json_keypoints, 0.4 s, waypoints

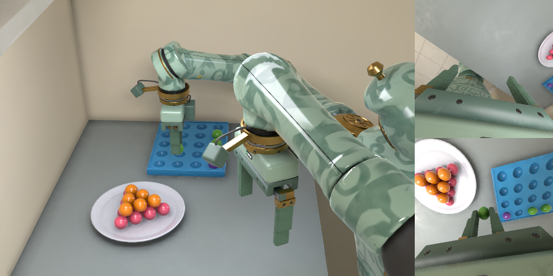R 397 -525 119, -1 -1 -100, -42 -91 1, 24. L 407 -66 282, 0 0 -100, 0 -100 0, 110. Base. Camera 704 502 813, -30 -79 -53, -93 36 -1
{"right": {"points": [397.6, -523.7, 239.3, 406.2, -504.6, 119.1, 387.5, -544.5, 119.5]}, "left": {"points": [407.0, -65.9, 401.6, 407.0, -130.8, 281.5, 406.9, -0.8, 281.7]}, "base": [0.0, 0.0, 0.000]}

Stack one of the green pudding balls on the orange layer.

{"right": {"points": [499.0, -464.8, 244.1, 507.6, -446.2, 124.0, 489.5, -485.0, 124.3]}, "left": {"points": [406.8, -65.7, 401.9, 406.8, -130.7, 281.9, 406.7, -0.7, 281.9]}, "base": [0.1, 0.0, 0.000]}
